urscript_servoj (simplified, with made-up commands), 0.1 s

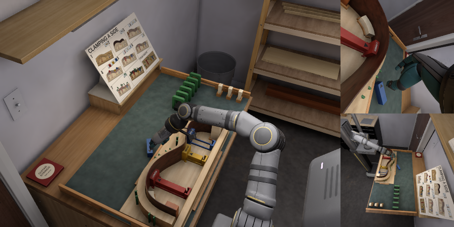R joints 88 53 68 92 -13 46 -96, 489 -239 146, 28 -19 -94, 55 84 -1, 24, tips 13 14 104, 12 64 106, 6 36 62. Torso joints 590. Base. Camera 90 465 1105, 31 -65 -69, -90 -44 1
servoj([1.5439, 0.9284, 1.1809, 1.6022, -0.2222, 0.7986, -1.6718])
rq_move(180)
set_thumb([0.013, 0.014, 0.104])
set_index([0.012, 0.064, 0.106])
set_middle([0.006, 0.036, 0.062])
set_torso([0.590])
set_base([0.000, 0.000, 0.0000])

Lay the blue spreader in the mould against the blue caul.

servoj([1.3594, 0.9665, 1.0368, 1.3929, -0.2217, 0.7967, -1.4784])
set_thumb([0.012, 0.014, 0.104])
set_middle([0.006, 0.036, 0.061])
